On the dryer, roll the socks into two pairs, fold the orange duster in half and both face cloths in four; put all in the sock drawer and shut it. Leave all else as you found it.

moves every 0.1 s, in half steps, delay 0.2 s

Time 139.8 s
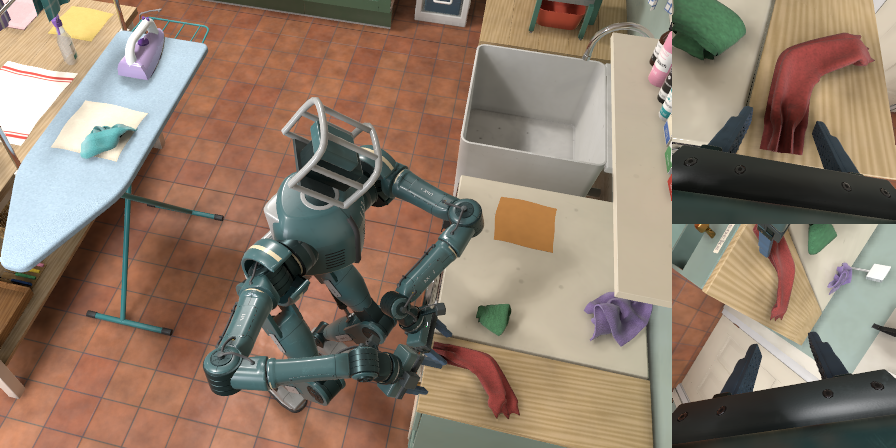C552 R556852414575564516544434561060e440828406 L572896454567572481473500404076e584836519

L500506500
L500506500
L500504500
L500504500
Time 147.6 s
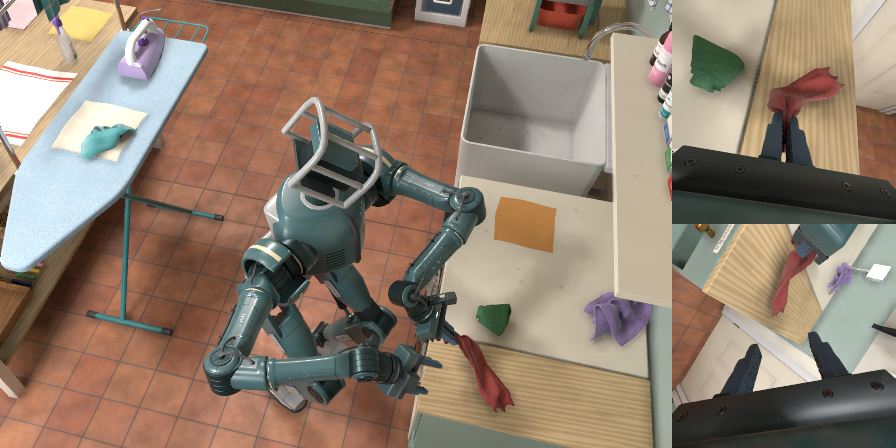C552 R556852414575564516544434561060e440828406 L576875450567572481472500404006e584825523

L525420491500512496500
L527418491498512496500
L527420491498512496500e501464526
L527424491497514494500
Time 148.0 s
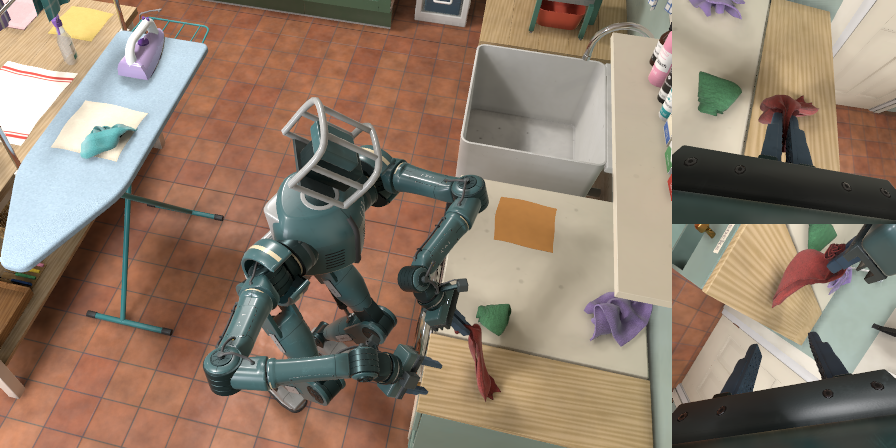C552 R556852414575564516544434561060e440828406 L581858448566571475465500406006e585818528

L525426491497514494500
L523436493498514496500
L520442496500514498500
L519446506500516498500
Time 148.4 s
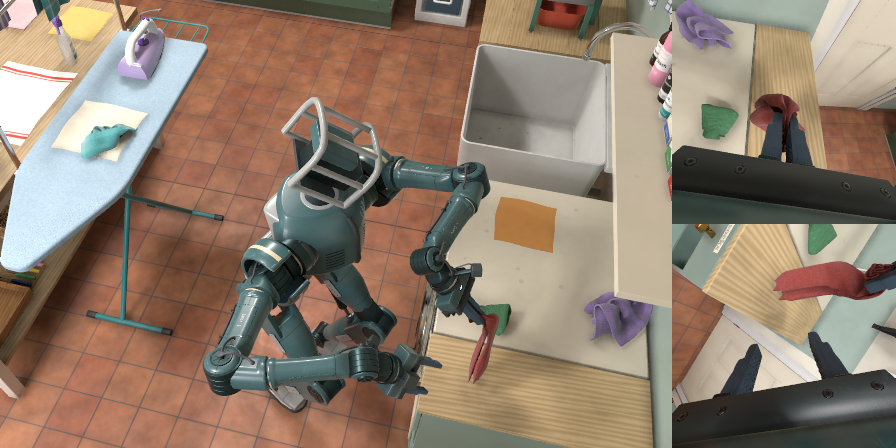C552 R556852414575564516544434561060e440828406 L587842447566568467456500410006e585812533

L520450520498520498500
L523452538498522498500e523488562
L524454550500520500500
L523458558500520500500
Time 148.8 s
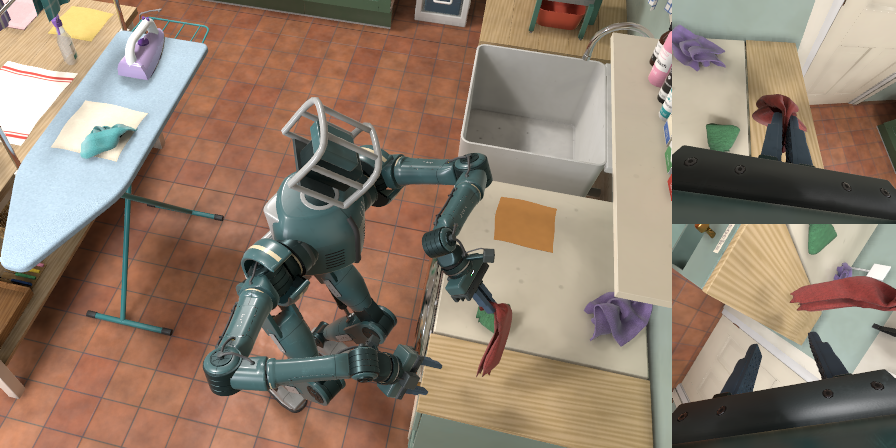C552 R556852414575564516544434561060e440828406 L591831449562567459444500417006e589810542

L524464564500522500500
L524472566500520500500
L522480564500520500500
L519490558500518500500
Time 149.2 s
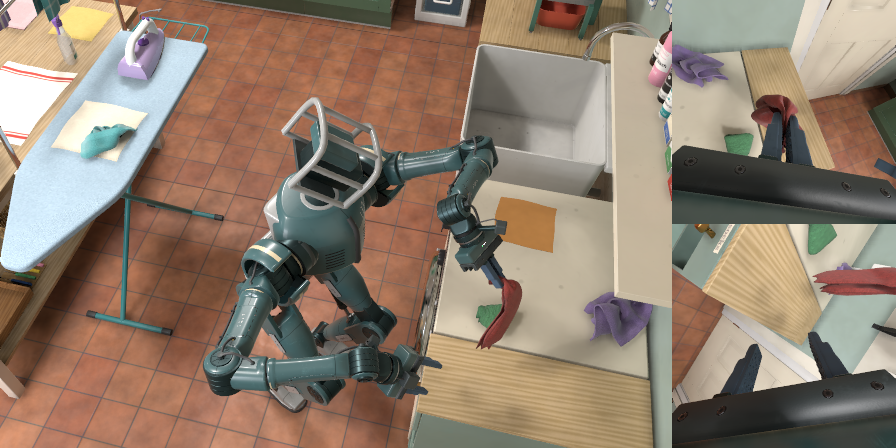C552 R556852414575564516544434561060e440828406 L596822462555567450432500426006e594811558

R500500502 L516496554500516500500e514518567
R503500510496496498500 L516500550500514500500e509518563
R504498520493492495500 L516500550500514500500e507520560
R508496531489486493500 L516502550500514500500
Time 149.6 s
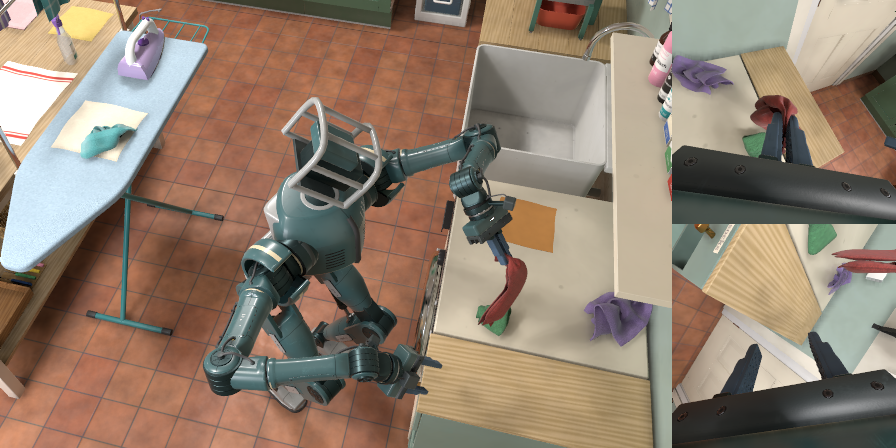C552 R556852414575564516543434561060e440828406 L600820474548567443423500436006e598815572

R511494541485482492500 L516500550500514500500
R514496551483478490500 L514500551500514500500
R516496554482476488500 L514500551500514500500
R517496556480476486500 L514500551500512500500
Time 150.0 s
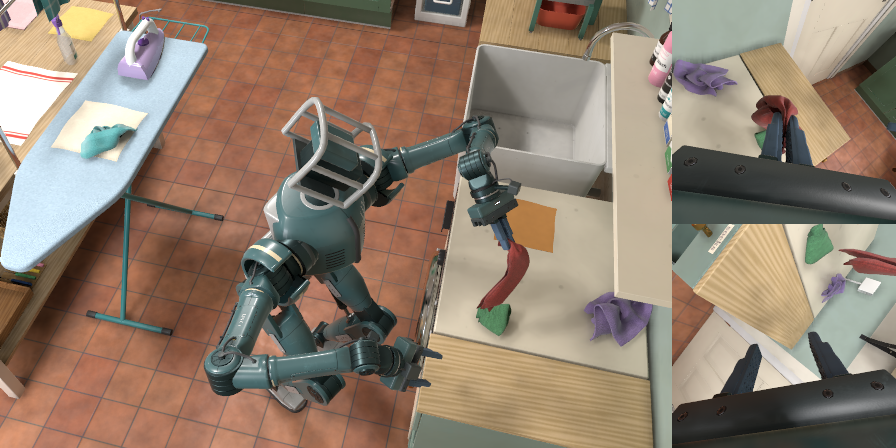C552 R557851422577562519533438571060e441828405 L604820485541567438417500444006e598821585

R517496556480476486500 L512502551500512500500
R517496556480476488500 L512500547500512500500
R517498558480476488500e526486501 L511500543502512500500
R519498558480476488500e526484501 L508500533502510500500
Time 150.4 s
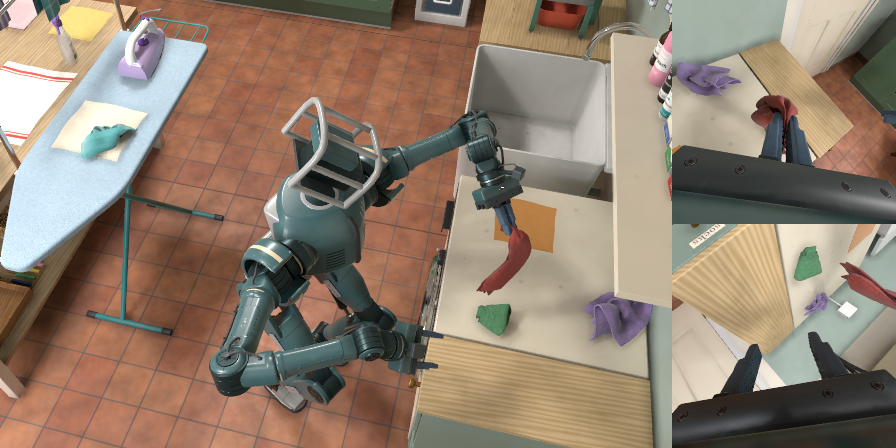C552 R561850434578557524513447584060e445827405 L606820496535567434412499452006e597826595

R519498558480476488500e530488500 L505500524500506500500
R519498558482476488500e532490500
R521500558482476488500e534488500 L500500502
R525500557480476488500
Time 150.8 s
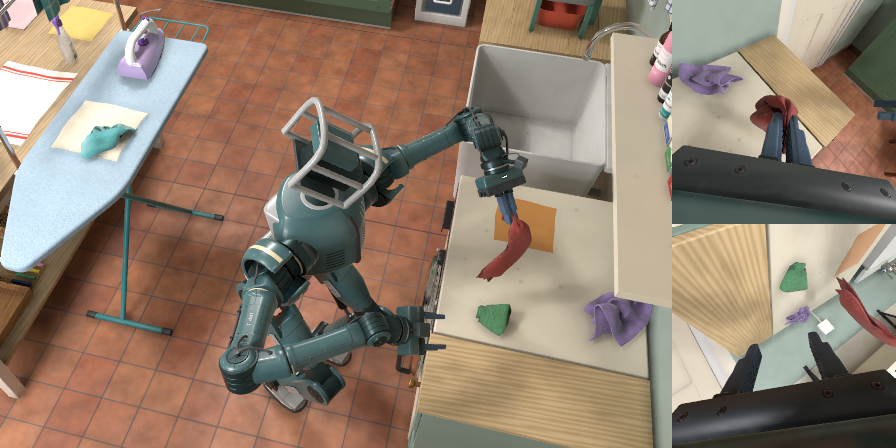C552 R565850446578554530494459591060e451824405 L608820502531567433410500457006e596829600

R529500557480476488500
R535502556482476486500
R539504556482476488500
R541504556480476488500e564486513 L500500500
